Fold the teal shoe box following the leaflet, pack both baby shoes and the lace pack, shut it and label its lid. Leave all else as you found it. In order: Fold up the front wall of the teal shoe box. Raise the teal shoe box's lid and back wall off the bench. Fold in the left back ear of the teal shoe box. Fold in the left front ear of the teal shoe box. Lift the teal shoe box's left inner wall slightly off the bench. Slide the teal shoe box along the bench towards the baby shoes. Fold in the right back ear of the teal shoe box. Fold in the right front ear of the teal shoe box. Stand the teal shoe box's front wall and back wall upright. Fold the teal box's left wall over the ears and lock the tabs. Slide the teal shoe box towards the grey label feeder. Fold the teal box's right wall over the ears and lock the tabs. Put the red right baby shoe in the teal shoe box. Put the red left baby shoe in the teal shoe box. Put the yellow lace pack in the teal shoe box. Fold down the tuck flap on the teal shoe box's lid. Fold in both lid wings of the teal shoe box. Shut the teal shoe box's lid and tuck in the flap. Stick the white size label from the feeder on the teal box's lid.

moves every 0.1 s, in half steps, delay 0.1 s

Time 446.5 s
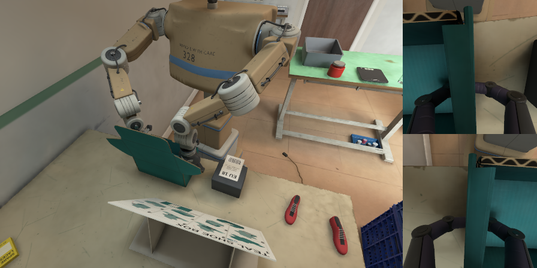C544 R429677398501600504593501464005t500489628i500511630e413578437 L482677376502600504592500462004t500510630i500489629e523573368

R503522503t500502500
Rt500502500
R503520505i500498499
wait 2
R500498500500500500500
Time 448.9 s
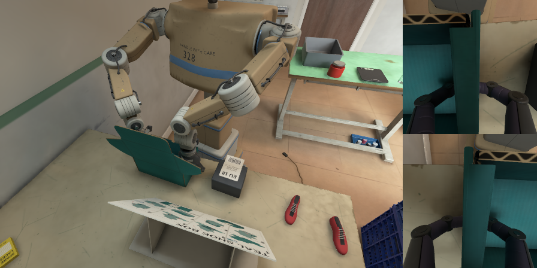C544 R429677398501600504593500464009t500487630i500512630e413578437 L482677377502600505593500464008t500513630i500488630e523573368

R502454507502500501500t500486501 L505456512t500516500
R502416509498500499500t500491501 L505418510495500503500t500511500i500490501
R500392515492500498500t500497500 L510394509491500508500t500503500
R498392520487500496500e440434533 L516392511488500511500t500499500e535422473
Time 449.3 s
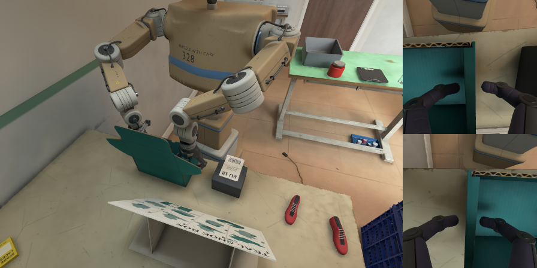C544 R429666399501600502593499464034t500474631i500524631e408573439 L483667378501600504593501464034t500527630i500476630e525568365

R496394522484500497500t500501499e443426540 L518392509490500514500e538424478
R496400520485500496500e453428538 L518400509490500514500e536430485
R498436514490500497500 L513436506493500508500
R500474506 L505474504
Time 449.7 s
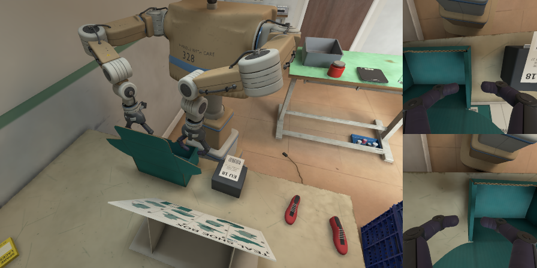C544 R428646402504600491593493464034t500474630i500525631e397559447 L486646380491600496593507464034t500526630i500475630e533552360

R499496502
hold
hold
hold
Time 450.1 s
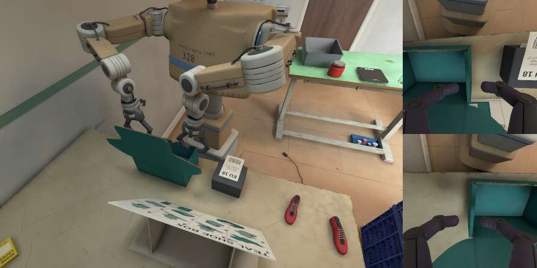C544 R428645402504600491593493464034t500474630i500525631e395557448 L486645380491600496593507464034t500526630i500475630e534550360

L503498505
R501500504
hold
hold
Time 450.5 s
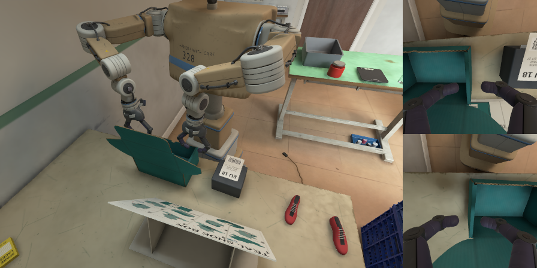C544 R428645402504600491593493464034t500474630i500525631e395557448 L486645380491600496593507464034t500526630i500475630e534550360

hold
Lt500502502i500498502
Lt500511510i500488511
Lt500524516i500470517
Lt500539514i500462514
Lt500537507i500467507
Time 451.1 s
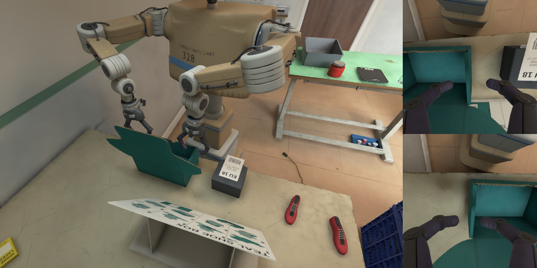C544 R428645402504600491593493464034t500474630i500525631e395557448 L486645380491600496593507464069t500542643i500456644e533550360

Li500478500
Lt500512499i500488499
Lt500504499
hold
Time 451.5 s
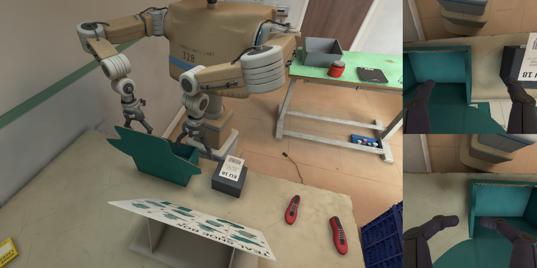C544 R428645402504600491593493464034t500474630i500525631e395557448 L486645380491600496593507464126t500574647i500427647e533550360

Rt500498502i500502502
Rt500489509i500513510
Rt500475516i500530517
Rt500460514i500538514
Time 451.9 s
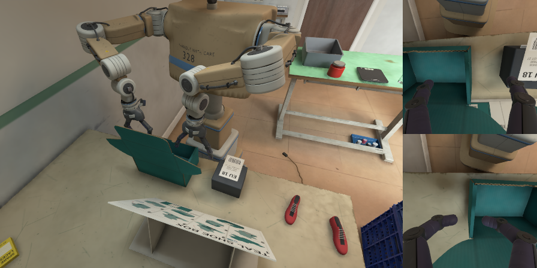C544 R428645402504600491593493464046t500469636i500531637e395557448 L486645380491600496593507464126t500575646i500426647e533550360

Rt500463507i500533507
Rt500476501i500522500
Rt500489499i500512499
Rt500496499i500506499
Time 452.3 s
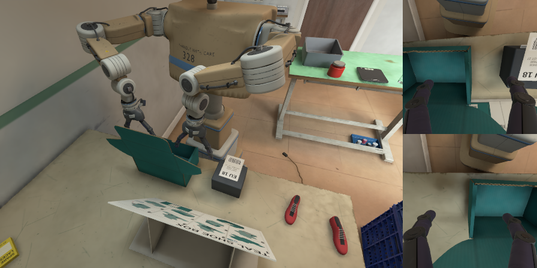C544 R428645402504600491593493464125t500428647i500570647e395557448 L486645380491600496593507464126t500575646i500426647e533550360

hold
R482490518498500506500t500512500i500489500 L526500491t500488500i500512500
R449480546498502520500e481464524 L569504470498504499500
R427472566497502530500t500512500i500489500e475440534 L603508453496506501500t500489499i500511499
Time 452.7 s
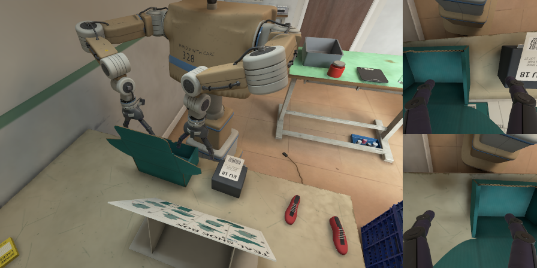C544 R425644405501600490593496464120t500432647i500568647e394557449 L489646378491600496593507464120t500569647i500432647e535550360

R418468574497502532500t500507499i500490499e481436536 L618508447494508500500t500493499i500510499
R433476560498500527500t500506499i500490499e485458529 L620510445494508498500t500494500i500511500
R466486532t500505500i500490500 L616508446496508499500t500494500i500512500
R489496509501500504500t500505500i500489500 L616510444496506499500t500494500i500512500
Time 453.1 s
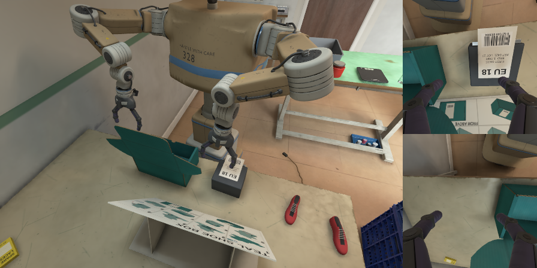C544 R410640417481598488592513464095t500443646i500555647e390546456 L513648367491599493591505458096t500558646i500445647e557550353

Rt500506500i500488500 L616510446494506498500t500493500i500512500
Rt500507500i500488500 L615508448494508498500t500493500i500512500
Rt500508500i500495500 L615508448494508498500t500492500i500511500
Rt500508500i500495500 L615508448494508498500t500492500i500505500
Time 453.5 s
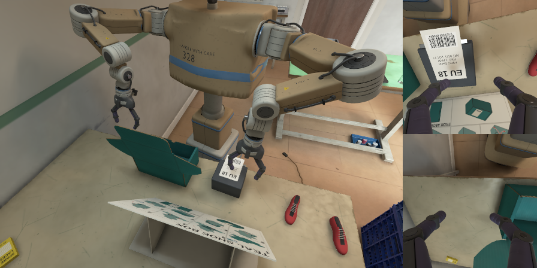C544 R409640417481597488592514463076t500450646i500542647e390545457 L536650356490599491588504453074t500550646i500459647e585553354

Rt500508500 L613508448494506498500t500492500i500504500
Rt500497500i500498500 L615508448494506498500t500492500
Rt500504500i500486498 L616508446494508498500t500501500i500502500
Ri500499500 L616506446494508498500t500495499i500513498
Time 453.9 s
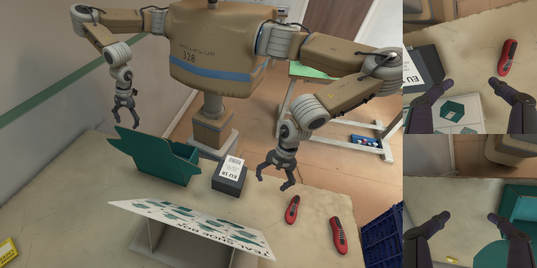C544 R410639417481597489592514463068t500455646i500539647e390545457 L559652344490599488586502449060t500540646i500464647e609557365

Rt500509499i500490499 L615506448494508498500t500496500i500501500
Rt500503500i500506501 L591504460494506498500t500491499i500509498
L547502480t500497501i500494501
R499498504
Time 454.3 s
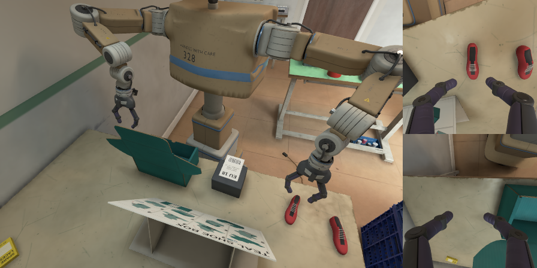C544 R410639417481597489592514463056t500462646i500534646e390545457 L580654335489598486584501445048t500535646i500470646e622561377

L498496501t500502500
Lt500501500
hold
hold
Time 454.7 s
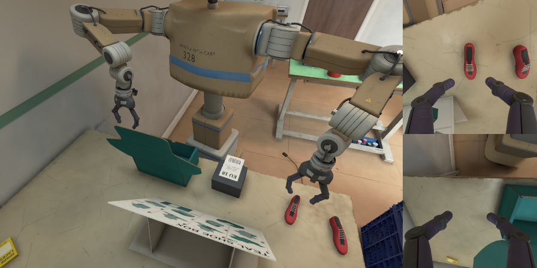C544 R410640417481597489592514463061t500461646i500538647e390545457 L580654334490598485583500445055t500536646i500465647e622561378

L497496503
R497498503 L495494503
hold
hold
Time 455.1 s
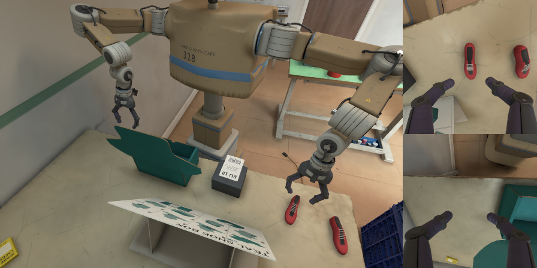C544 R409639417481597489592514463061t500461646i500538647e390545457 L579654334490598485583500445055t500536646i500465647e622561378

hold
L497536495510500493500
L496572486520498487500
L495582488523498486500e417524428
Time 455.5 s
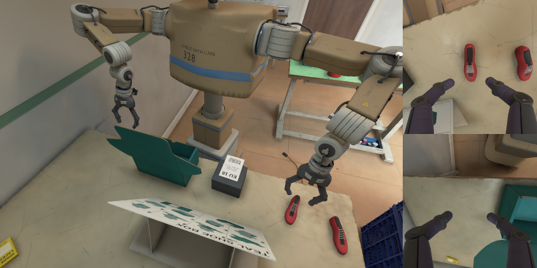C544 R410639418481597488592514463061t500461646i500538647e389545457 L579659333493599490583500445055t500536646i500465647e620561375

L497568497518500489500
R501496504 L499550504
L501534504501500496500
L501520504
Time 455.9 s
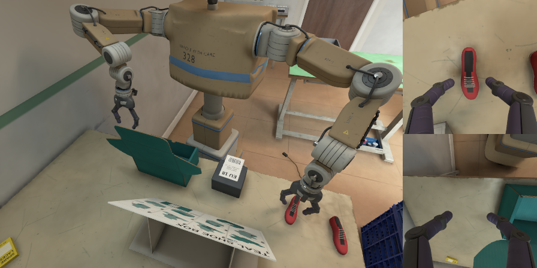C544 R409639417481597489592514463061t500461646i500538647e389545457 L579673332500600501584501445055t500536646i500465647e606566364

L499510502
L498504501
hold
hold
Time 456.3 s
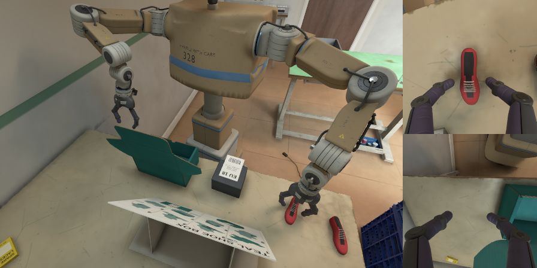C544 R409639417481597489592514463061t500461646i500538647e389545457 L579675332500600500584500446055t500536646i500465647e605567363

hold
Lt500495500i500505500
hold
Lt500495500i500505500
Lt500495500i500505500
Lt500495500i500505500
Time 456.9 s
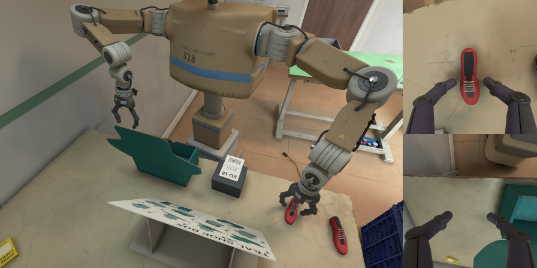C544 R409639417481597489592514463061t500461646i500538647e389545457 L579675332500600500584500446046t500532646i500469647e605567363

Lt500494500i500505500
Lt500494500i500505500
Lt500495500i500505500
Lt500494500i500505500
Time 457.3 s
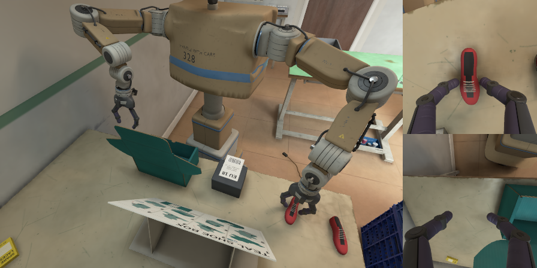C544 R409639417481597489592514463061t500461646i500538647e389545457 L579675332500600500584500446035t500525646i500474647e605567363

Lt500495500i500505500
Lt500499499i500502499
Lt500495498i500509497
Lt500491497i500515495
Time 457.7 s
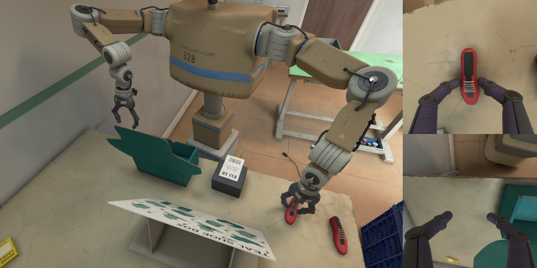C544 R409639417481597489592514463061t500461646i500538647e389545457 L579675332500600500584500446029t500522646i500476647e605567363

Lt500488496i500517494
Lt500489496
Lt500489496i500516495
hold
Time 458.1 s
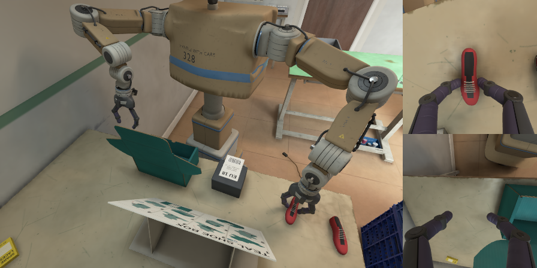C544 R409639417481597489592514463061t500461646i500538647e389545457 L579675332500600500584500446025t500520646i500479646e605567363

hold
L501482502
L501462504498500501500
L501426504489500509500
L496398507479500515500
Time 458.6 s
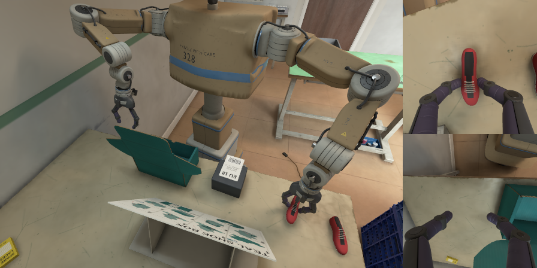C544 R409639417481597489592514463061t500461646i500538647e389545457 L579672332500600500584500446024t500520646i500479646e606566364

L464408523482498513500
L427436537491496508500
L397462545501496504500
L385472552505496504500e444484450
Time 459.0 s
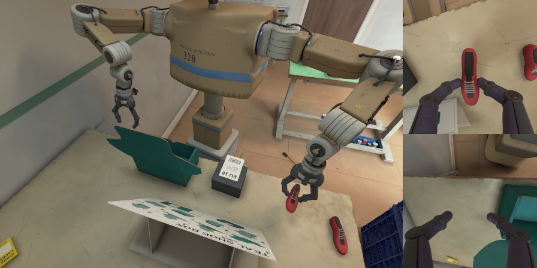C544 R410639418481597489592514463061t500461646i500538647e389545457 L572656336492599488585501447024t500520646i500479646e617562372

L386476556507496504500
L386476556507496504500
L386478556507496504500
L386476554508494502500
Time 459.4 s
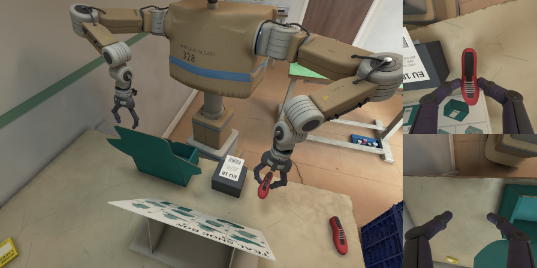C544 R409639417481597489592514463061t500461646i500538647e389545457 L549651346490599492586504449024t500520646i500479646e603559362

L384476556508494502500e391486458
L384476556507496504500e386484469
L386476554505496504500e388486478
L386476554505494504500e385492487
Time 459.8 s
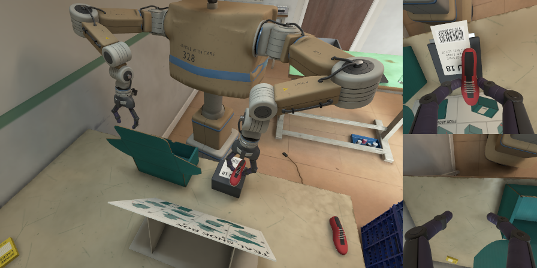C544 R409639417481597489592514463061t500461646i500538647e390545457 L525647357489599496588508452024t500520646i500479646e581556353

L386478554505494504500e384494497
L386482554507496504500e385494508
L384488554507496504500
L383492551507496504500
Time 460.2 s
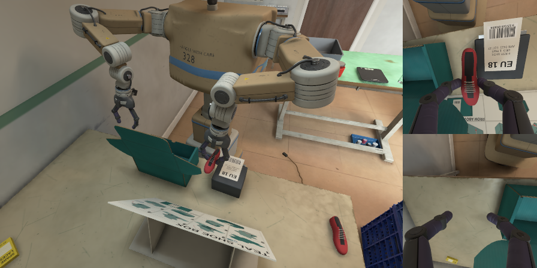C544 R409640418481597489592514463061t500461646i500538647e390546457 L502643368487599499589511456024t500520646i500479646e557555353

L385498550505496504500
L384498549505496504500
L383496551505494504500
L385496550505494506500e404504557
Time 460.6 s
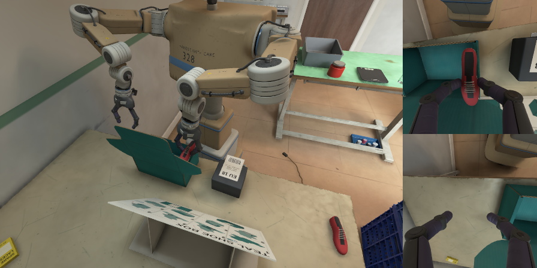C544 R409639417481597489592514463061t500461646i500538647e390545457 L477643379486599503590515459024t500520646i500479646e535556359

L386496548505496506500e407502571
L395498545505496506500
L433498530
hold
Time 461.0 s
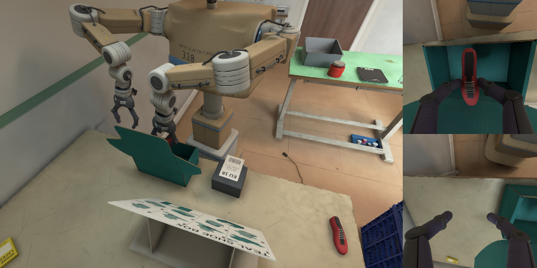C544 R409639418481597488592514463061t500461646i500538647e390545457 L454642389484598507591518463024t500520646i500479646e515557373

L501496498
hold
hold
hold
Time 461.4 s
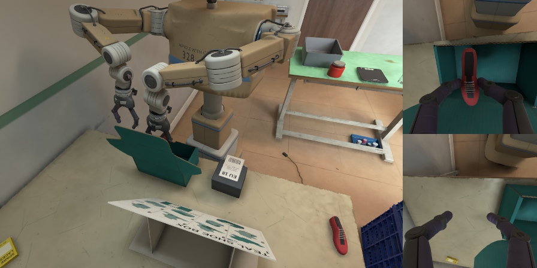C544 R409639417481597489592514463061t500461646i500538647e390545457 L450643390482598507591519464024t500520646i500479646e513558375

hold
L507498498
hold
L507498498
